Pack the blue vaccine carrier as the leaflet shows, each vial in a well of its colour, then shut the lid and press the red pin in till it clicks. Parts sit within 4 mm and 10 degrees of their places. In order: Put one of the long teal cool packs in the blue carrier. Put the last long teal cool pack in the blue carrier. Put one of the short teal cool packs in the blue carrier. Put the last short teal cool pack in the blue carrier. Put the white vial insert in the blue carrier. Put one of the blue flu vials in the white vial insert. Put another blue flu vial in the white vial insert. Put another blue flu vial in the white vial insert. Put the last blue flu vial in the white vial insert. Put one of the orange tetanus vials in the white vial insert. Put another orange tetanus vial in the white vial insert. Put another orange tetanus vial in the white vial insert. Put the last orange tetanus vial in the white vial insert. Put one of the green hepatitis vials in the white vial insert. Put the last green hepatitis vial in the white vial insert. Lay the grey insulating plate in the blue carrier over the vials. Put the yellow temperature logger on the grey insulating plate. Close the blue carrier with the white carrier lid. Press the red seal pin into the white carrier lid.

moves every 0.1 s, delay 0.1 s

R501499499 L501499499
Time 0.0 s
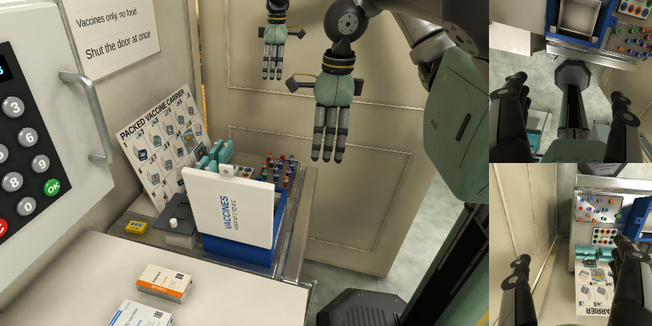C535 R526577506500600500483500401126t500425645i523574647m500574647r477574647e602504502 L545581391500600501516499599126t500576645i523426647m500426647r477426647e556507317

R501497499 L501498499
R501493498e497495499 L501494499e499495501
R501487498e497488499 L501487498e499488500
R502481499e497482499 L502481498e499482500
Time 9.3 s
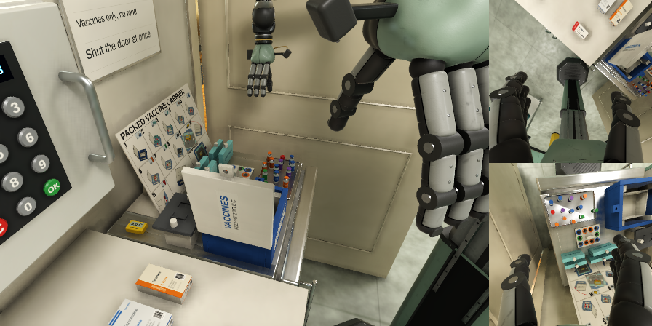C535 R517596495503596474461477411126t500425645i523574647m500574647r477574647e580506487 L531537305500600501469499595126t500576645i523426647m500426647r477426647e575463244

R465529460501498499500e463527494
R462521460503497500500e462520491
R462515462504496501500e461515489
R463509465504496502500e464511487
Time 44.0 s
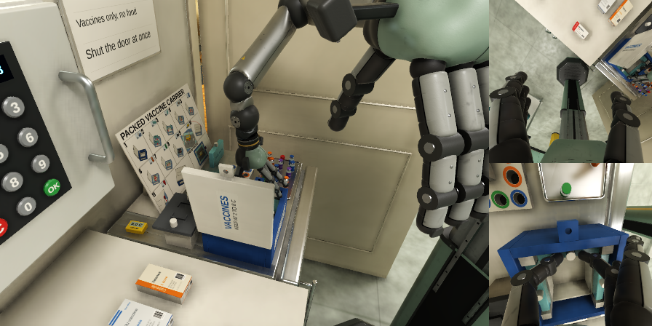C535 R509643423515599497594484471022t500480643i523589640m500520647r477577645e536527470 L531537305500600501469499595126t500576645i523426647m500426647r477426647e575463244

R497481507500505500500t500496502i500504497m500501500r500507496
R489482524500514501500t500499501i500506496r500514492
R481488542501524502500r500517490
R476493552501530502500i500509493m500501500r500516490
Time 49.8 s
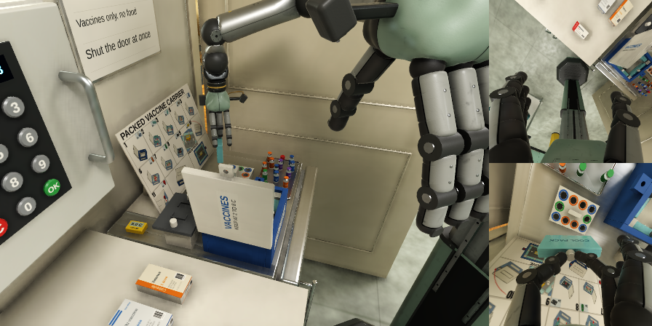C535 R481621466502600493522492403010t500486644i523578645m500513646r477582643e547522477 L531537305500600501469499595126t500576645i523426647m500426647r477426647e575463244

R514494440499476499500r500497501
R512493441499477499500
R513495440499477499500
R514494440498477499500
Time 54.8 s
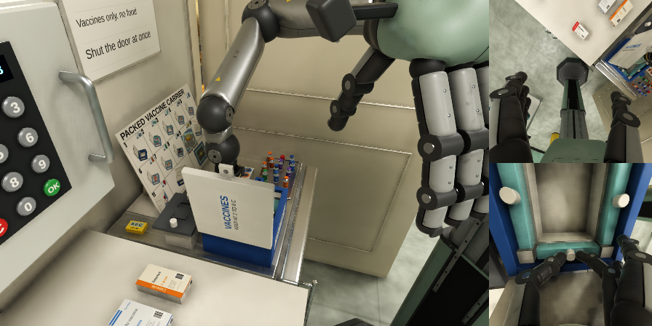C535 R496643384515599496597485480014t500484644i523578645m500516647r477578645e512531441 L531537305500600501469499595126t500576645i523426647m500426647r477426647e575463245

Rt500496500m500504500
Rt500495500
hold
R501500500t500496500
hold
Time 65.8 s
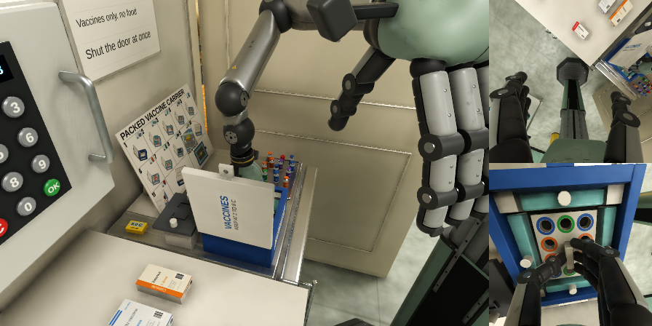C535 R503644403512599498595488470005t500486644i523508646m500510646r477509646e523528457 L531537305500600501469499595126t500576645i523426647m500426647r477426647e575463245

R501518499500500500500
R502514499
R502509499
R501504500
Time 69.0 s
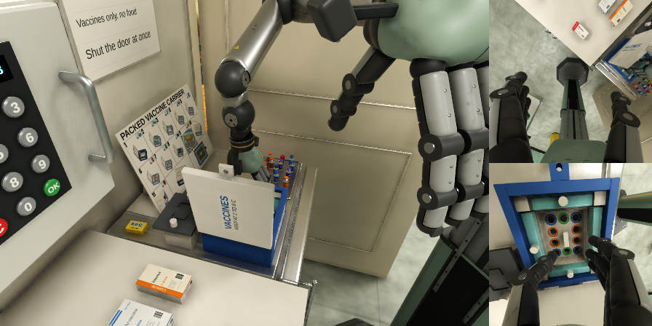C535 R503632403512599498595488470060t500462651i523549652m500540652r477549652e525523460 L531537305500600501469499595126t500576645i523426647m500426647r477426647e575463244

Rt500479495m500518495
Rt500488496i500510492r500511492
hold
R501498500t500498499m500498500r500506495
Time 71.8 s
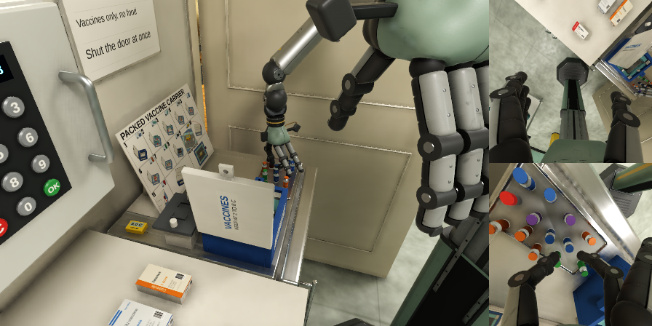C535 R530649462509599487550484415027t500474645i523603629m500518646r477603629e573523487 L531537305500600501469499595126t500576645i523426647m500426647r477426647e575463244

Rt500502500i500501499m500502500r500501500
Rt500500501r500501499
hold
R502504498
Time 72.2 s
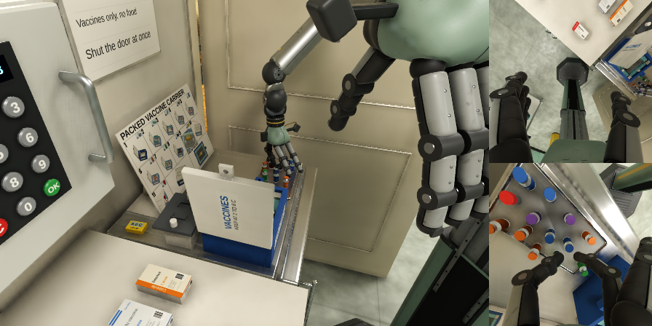C535 R530649462509599487550484415018t500480644i523602630m500515645r477602630e573523487 L531537305500600501469499595126t500576645i523426647m500426647r477426647e575463244

R502511497m500502501e487498498
R503514498e484500496
R503513498500500501500t500501500e486500498
R501508499t500504500m500496500
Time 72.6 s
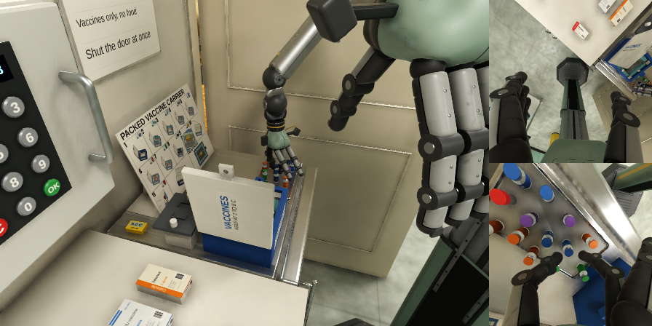C535 R531653462509599487550484415024t500478645i523603629m500520647r477602629e568523486 L531537305500600501469499595126t500576645i523426647m500426647r477426647e575463244

R503504499t500505500m500495500
Rt500505500m500495500
Rt500505500m500495500
Rt500505500m500495500
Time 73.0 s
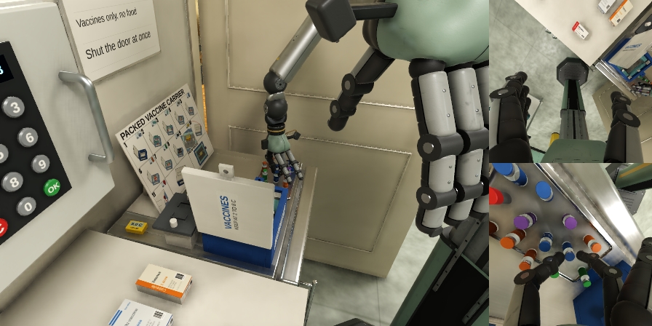C535 R531656461508599487550485415016t500482645i523603629m500516647r477602629e566523485 L531537305500600501469499595126t500576645i523426647m500426647r477426647e575463244

Rt500501500m500499500
Rt500501499i500498502m500497498r500498502
Ri500497502m500497498r500497503
Rr500496503
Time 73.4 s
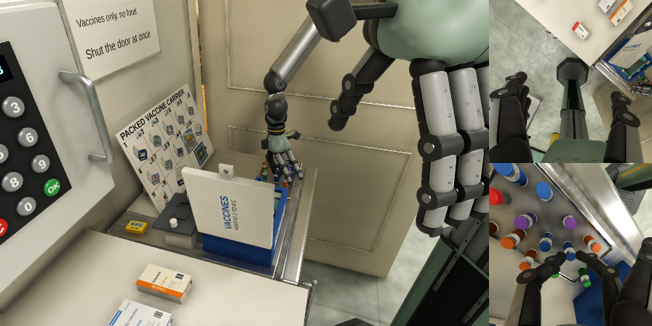C535 R531656461508599487550485415013t500484645i523602629m500515647r477602629e566523485 L531537305500600501469499595126t500576645i523426647m500426647r477426647e575463244

R501491500i500498502r500496503
R501481500i500498502
R501468500
R501456499
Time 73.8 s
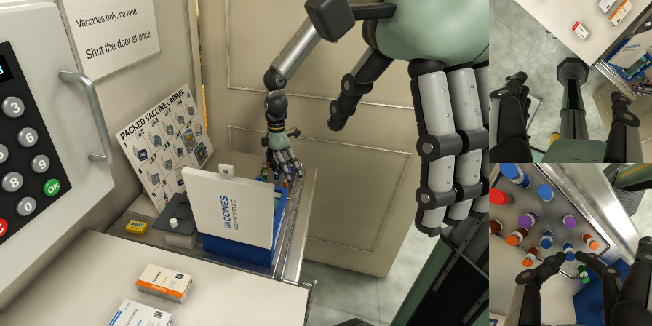C535 R531652462507599487550485415013t500484645i523600632m500514646r477598633e569521486 L531537305500600501469499595126t500576645i523426647m500426647r477426647e575463244

R499452493500499499500
R496454483499498498500
R489466467498496498500
R483482452497494497500
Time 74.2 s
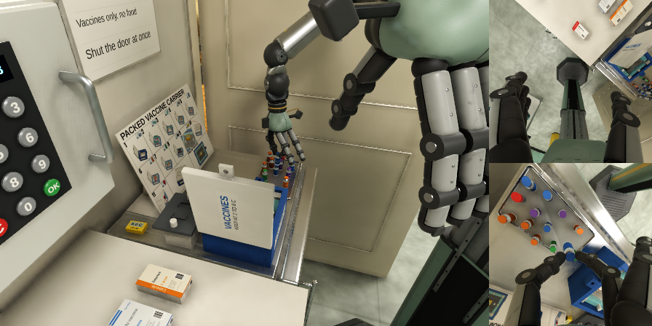C535 R530633458508599486551484416013t500484645i523598633m500514646r477598633e579517488 L532537305500600501469499595126t500576645i523426647m500426647r477426647e575463244

R480493444497493496500
R479498442497492495500
R480499440496492495500
R482499440496492496500
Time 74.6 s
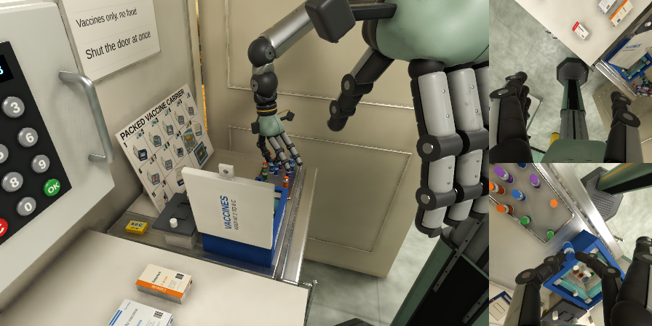C535 R521628436515597483559478422013t500484645i523598633m500514646r477598633e562521484 L531537305500600501469499595126t500576645i523426647m500426647r477426647e575463244

R483499442497493497500
R483499442497493497500e447510467
R483503443497493496500e450508463
R482509445497493496500e452510458
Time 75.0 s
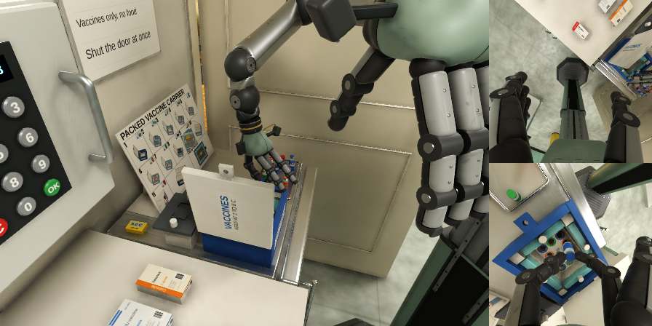C535 R512628410523595481565470430013t500484645i523598633m500514646r477598633e539526472 L531537305500600501469499595126t500576645i523426647m500426647r477426647e575463244

R487522458497494497500
R493534474
R498536488499499500500
R501528497
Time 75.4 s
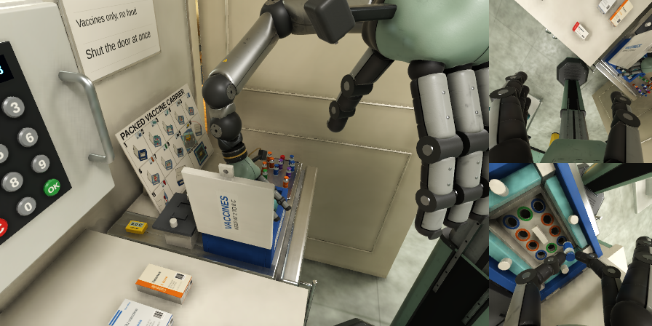C535 R506638391529593480569465437013t500484645i523598633m500514646r477598633e523532456 L531537305500600501469499595126t500576645i523426647m500426647r477426647e575463245

R502517500
hold
hold
R501499499
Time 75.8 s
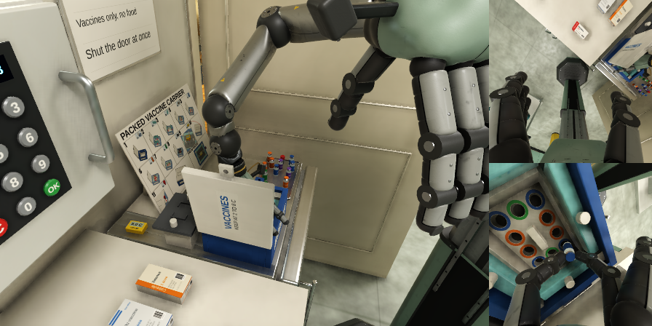C535 R505646391529593479570465438013t500484645i523598633m500514646r477598633e522537454 L531537306500600501469499595126t500576645i523426647m500426647r477426647e575463245

hold
hold
hold
hold
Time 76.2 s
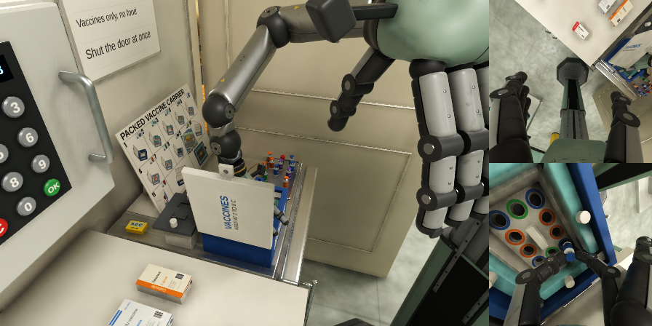C535 R505646391529593479570465438013t500484645i523598633m500514646r477598633e522537454 L531537305500600501469499595126t500576645i523426647m500426647r477426647e575463244

hold
hold
R501501500501500500500
R501504500501499501500
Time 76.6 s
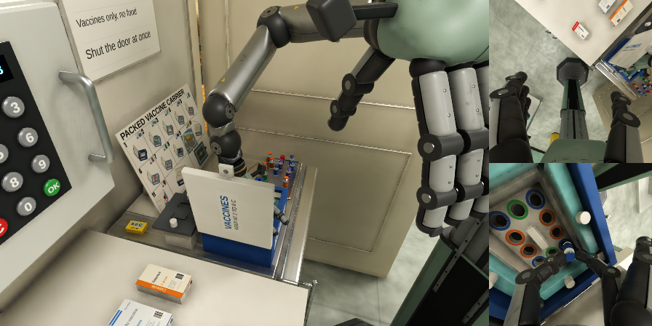C535 R505646391529594480570465437013t500484645i523598633m500514646r477598633e522537454 L531537305500600501469499595126t500576645i523426647m500426647r477426647e575463245

R502504499501499501500
R502503499
R500501500
R499501501
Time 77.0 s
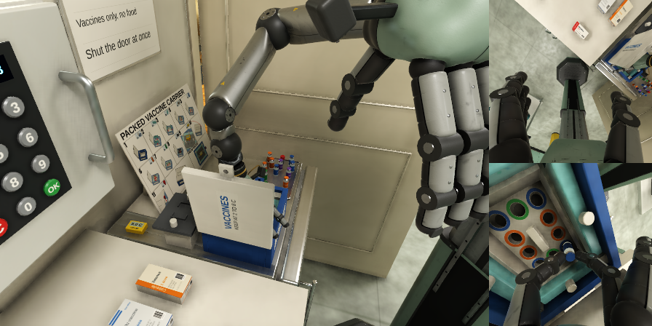C535 R505648391528594481570466438013t500484645i523598633m500514646r477598633e521538453 L531537305500600501469499595126t500576645i523426647m500426647r477426647e575463245

R500501501500501501500
R502502500499501502500
R503502499499501502500
R503502500499501502500
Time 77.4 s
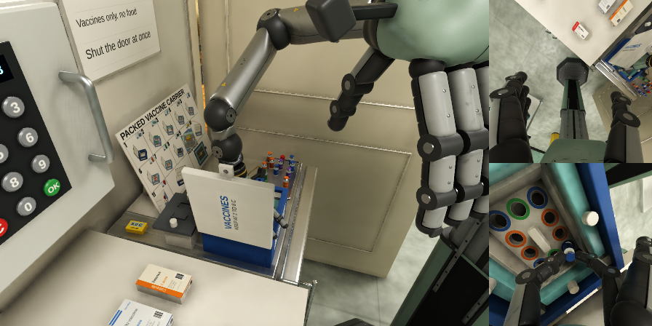C535 R505650391527594480570467437013t500484645i523598633m500514646r477598633e522538453 L531537305500600501469499595126t500576645i523426647m500426647r477426647e575463245

R503501499
R502500499500500501500
hold
hold
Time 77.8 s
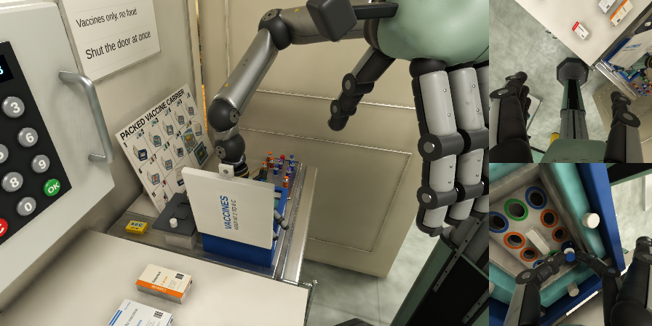C535 R505650391525595479571468437013t500484645i523598633m500514646r477598633e523538454 L531537305500600501469499595126t500576645i523426647m500426647r477426647e575463245

Rm500499500
R502498500t500501500
Rt500499500m500501500
hold
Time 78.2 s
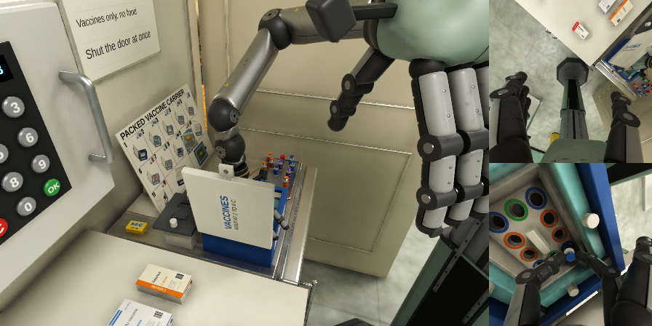C535 R506650391525595479571468437013t500484645i523598633m500515647r477598633e523538454 L531537305500600501469499595126t500576645i523426647m500426647r477426647e575463245

Rt500498500m500501500
Rm500501500
R501499499
Rt500499500i500502498m500501500r500502498
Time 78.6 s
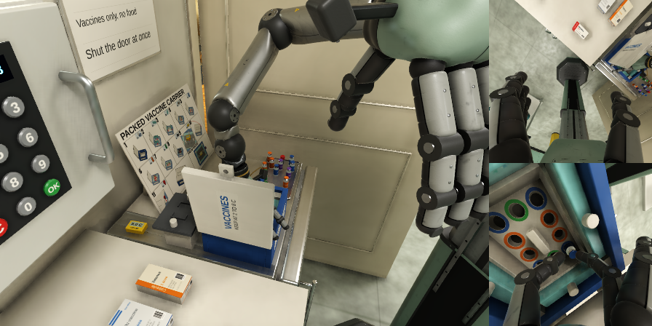C535 R506650391525595479571468437016t500482645i523598633m500516647r477598633e523538455 L531537305500600501469499595126t500576645i523426647m500426647r477426647e575463245

Ri500503497m500501500r500503497
Ri500504497r500504497
R501498500i500503497m500501500
R501490500r500502499
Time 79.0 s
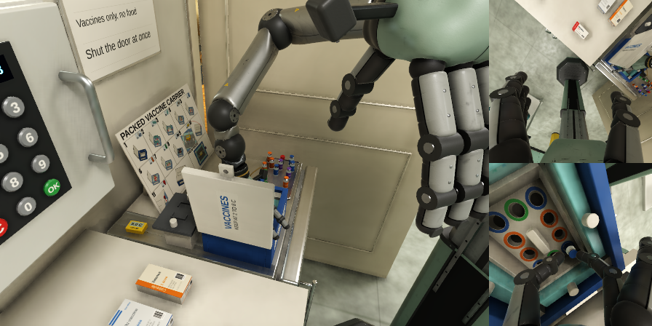C535 R506650391525595479571468437018t500481645i523601630m500517647r477601630e523538454 L531537305500600501469499595126t500576645i523426647m500426647r477426647e575463245

R502480502500499500500t500499500i500501499m500501500
R505471513501496501500t500497500m500503500
R509467527502491502500
R514476542502486502500
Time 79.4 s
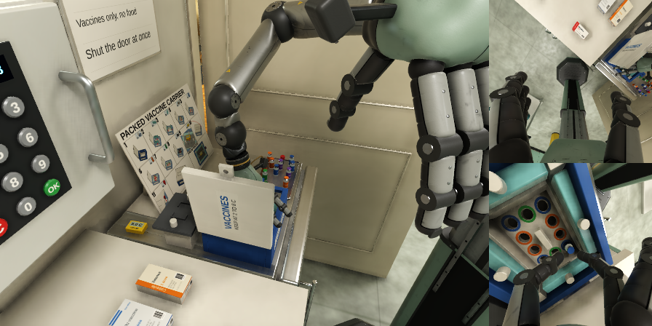C535 R507641395525595481574469440021t500480645i523603629m500519647r477602629e525534458 L531537305500600501469499595126t500576645i523426647m500426647r477426647e575463245

R518489552502483503500
R519497557502481503500
R518498556502481503500
R518498557502481504500
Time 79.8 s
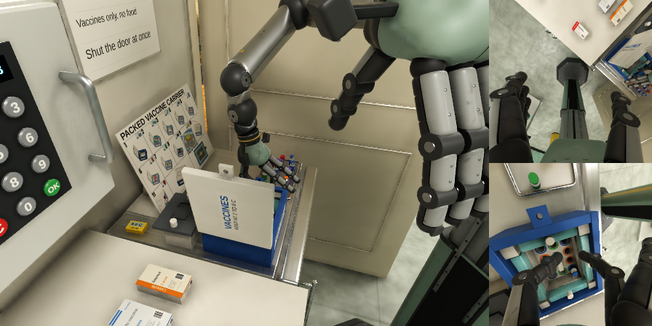C535 R514636419524596490588473461024t500478645i523603629m500520647r477602630e537528470 L531537306500600501469499595126t500576645i523426647m500426647r477426647e575463245

R520499558502481504500
R520499557501481504500
R520498557501481505500
R520499557501481505500
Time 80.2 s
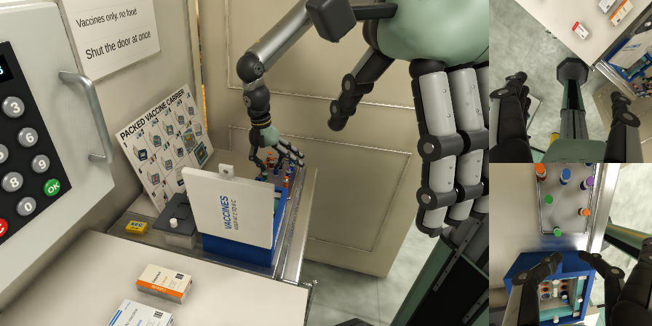C535 R522636445520598498597479488024t500478645i523602629m500520647r477602630e553524480 L531537305500600501469499595126t500576645i523426647m500426647r477426647e575463244

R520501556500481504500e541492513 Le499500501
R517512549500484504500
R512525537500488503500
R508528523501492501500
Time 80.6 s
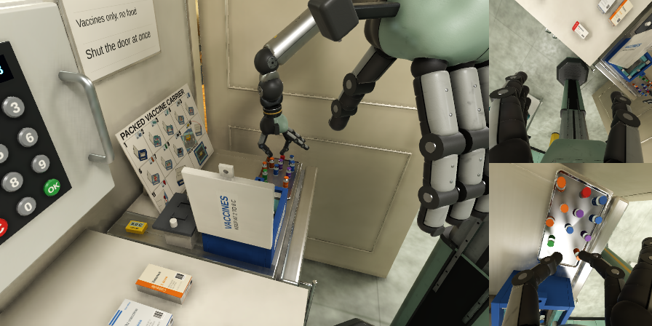C535 R530640467515599502598485513024t500478645i523602629m500520647r477602630e571520486 L532537305500600501469499595126t500576645i523426647m500426647r477426647e575463244

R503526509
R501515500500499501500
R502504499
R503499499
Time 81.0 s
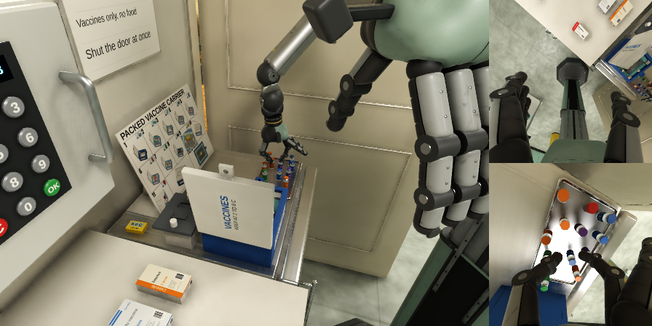C535 R531649472514599503597486518024t500478645i523602629m500520647r477602630e567521485 L531537305500600501469499595126t500576645i523426647m500426647r477426647e575463244

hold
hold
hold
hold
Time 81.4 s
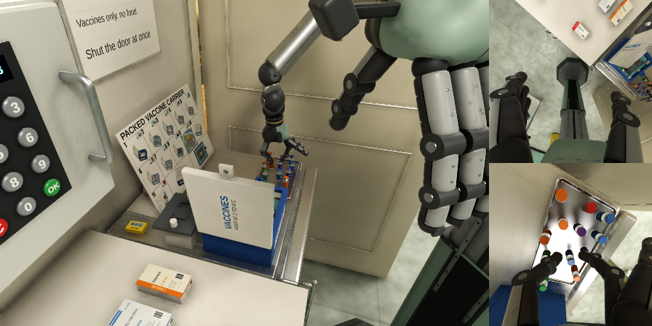C535 R532649472513599503597486518024t500478645i523602629m500520647r477602630e568521485 L532537305500600501469499595126t500576645i523426647m500426647r477426647e575463244

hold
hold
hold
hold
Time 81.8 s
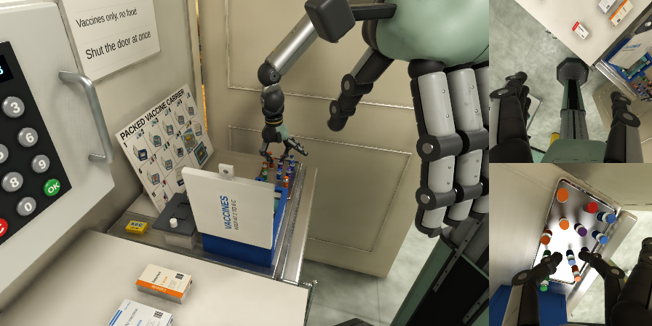C535 R531649472513599503597486518024t500478645i523602629m500520647r477602630e567521485 L531537305500600501469499595126t500576645i523426647m500426647r477426647e575463244

hold
hold
R501491499500501500500
R502484497500504500500
R504484493500515500500
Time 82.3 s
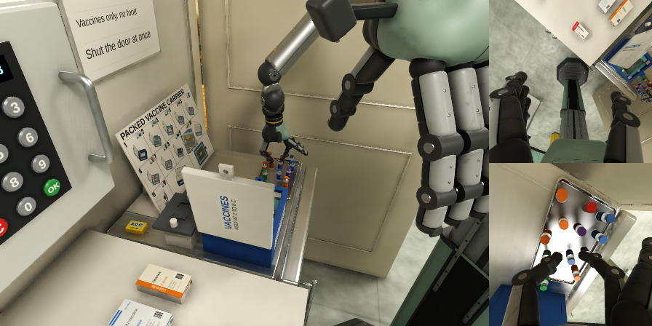C535 R531648472513599503597486518024t500478645i523602629m500520647r477602630e568521486 L531537305500600501469499595126t500576645i523426647m500426647r477426647e575463244

R506489487500526500500
R507498485500532499500e503503500
R506506485500531499500
R504512490500520500500
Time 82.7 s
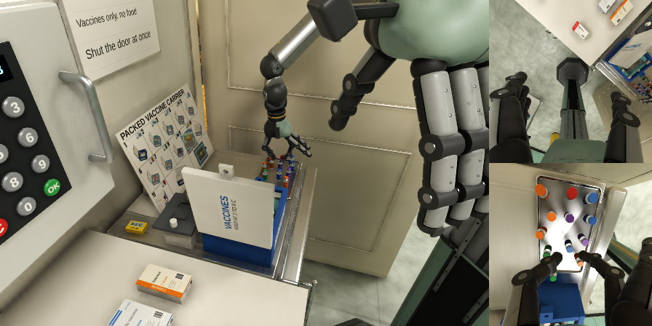C535 R533644467514599498598486484024t500478645i523602629m500520647r477602630e572520487 L531537305500600501469499595126t500576645i523426647m500426647r477426647e575463244

R503514495500508500500
R502509499
hold
hold
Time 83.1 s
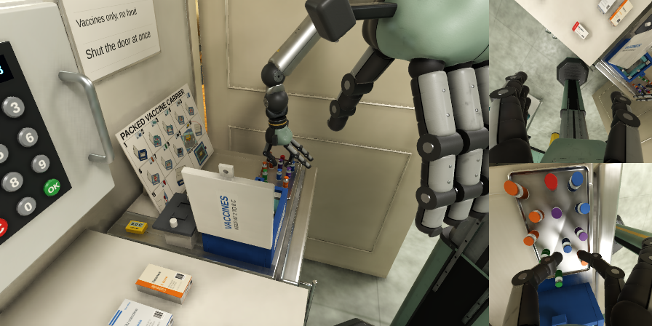C535 R534649464514599496593486466024t500478645i523602629m500520647r477602630e569521486 L531537305500600501469499595126t500576645i523426647m500426647r477426647e575464245

hold
hold
hold
hold
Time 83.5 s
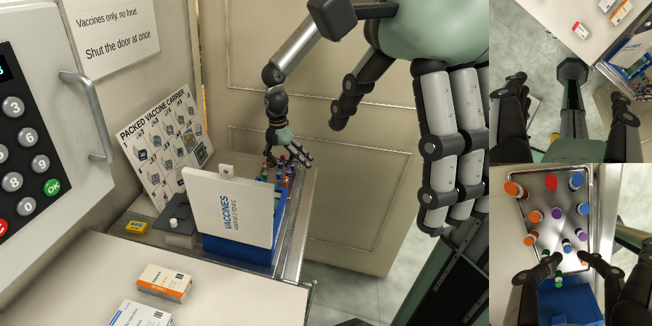C535 R534649465514599496593486466024t500478645i523602629m500520647r477602630e569521486 L531537305500600501469499595126t500576645i523426647m500426647r477426647e575464244

hold
R501506499
R500512499499500501500
R500513499
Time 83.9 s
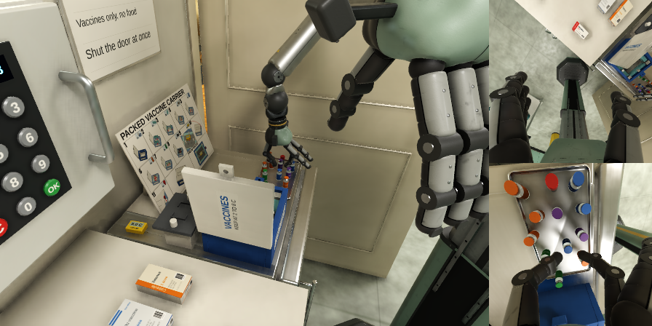C535 R534650464514599496593486467024t500478645i523602629m500520647r477602630e568522486 L531537305500600501469499595126t500576645i523426647m500426647r477426647e575464245

R501511499t500502500m500498500
R502507499t500505500m500495500
R501503499t500505500m500495500
R501500499t500505500m500495500
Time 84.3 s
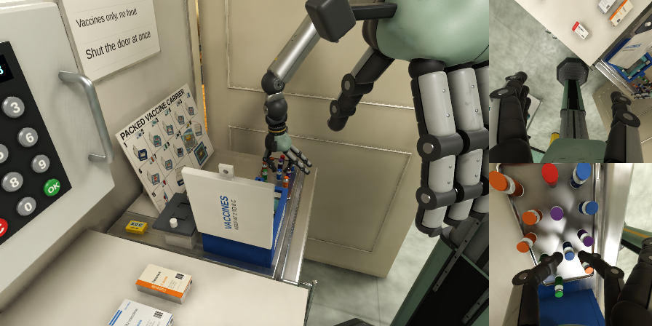C535 R534655464513599495593486467021t500480645i523602629m500518647r477602630e565523485 L531537305500600501469499595126t500576645i523426647m500426647r477426647e575464245

Rt500505500m500495500
Rt500505500m500495500
Rt500501500m500497499
Rt500501499i500498502r500499501
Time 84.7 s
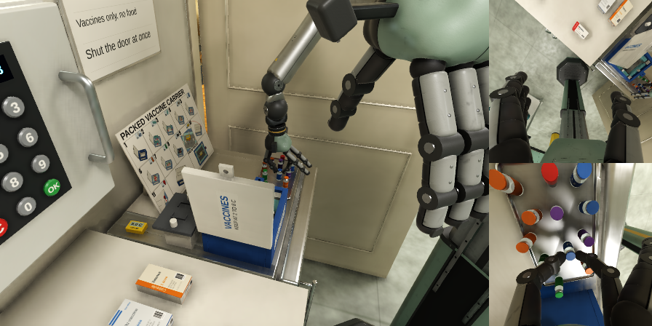C535 R534656464513599495593486467012t500484645i523602629m500515647r477602630e564523485 L531537305500600501469499595126t500576645i523426647m500426647r477426647e575464244

Ri500496503r500498502
R501497500i500496504
R501489500i500497503
R501479500
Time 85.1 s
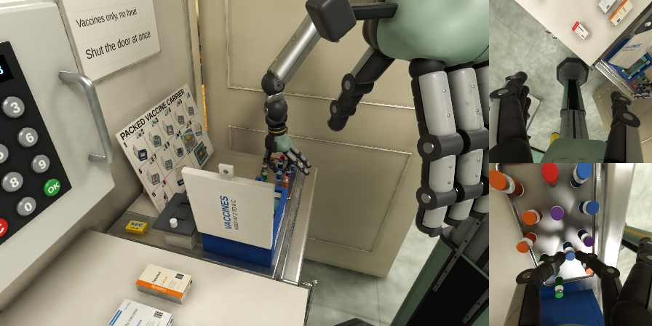C535 R534655464513599495593486467013t500484645i523599632m500514647r477601631e565523485 L531537305500600501469499595126t500576645i523426647m500426647r477426647e575464245

R501467500i500500499r500499501
R500458498500499500500
R498456489500495499500
R494460479500491497500
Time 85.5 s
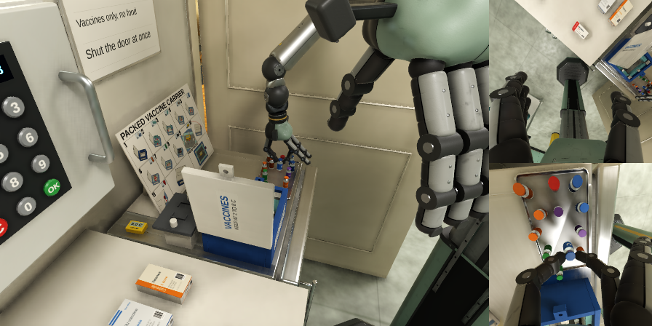C535 R533642464513599495594486467013t500484645i523597634m500514647r477600632e574519487 L531537305500600501469499595126t500576645i523426647m500426647r477426647e575464244

R487471464500485495500
R482485451499480494500
R479494445499477494500
R478497445500476494500e434514474
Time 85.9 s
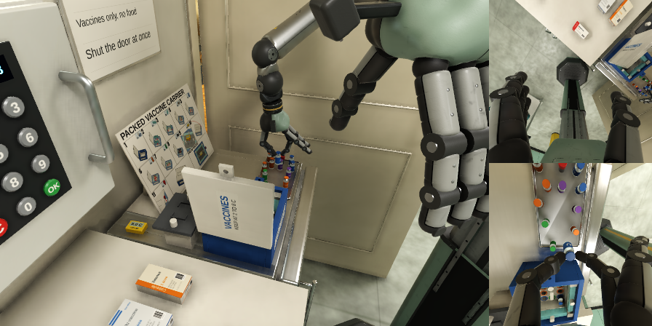C535 R528630450519598497597481488013t500484645i523595636m500514647r477599632e565521485 L532537305500600501469499595126t500576645i523426647m500426647r477426647e575464245

R480497444501476494500e431512465
R481498443502477494500e432507457
R484505446502478494500e435504449
R485513452501480495500e441499444
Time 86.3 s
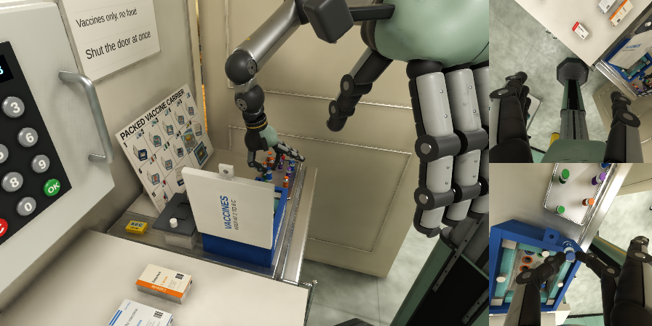C535 R518629426528596507593471522013t500484645i523595636m500514647r477599632e537526471 L531537305500600501469499595126t500576645i523426647m500426647r477426647e575463244

R490526468501487497500e456501451
R495534484501493499500
R499532494
R502524499
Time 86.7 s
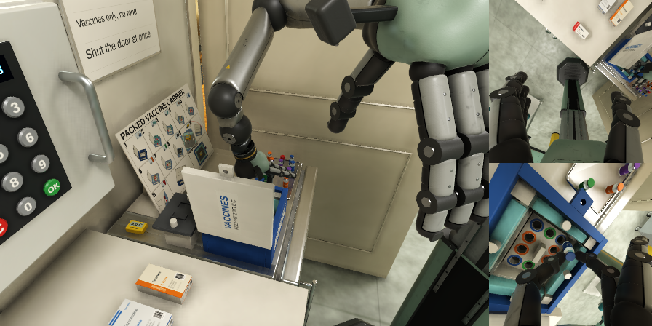C535 R512640411531594516584465541013t500484645i523595636m500514647r477599632e518527451 L531537305500600501469499595126t500576645i523426647m500426647r477426647e575463244

R502512500
R501503500
hold
hold
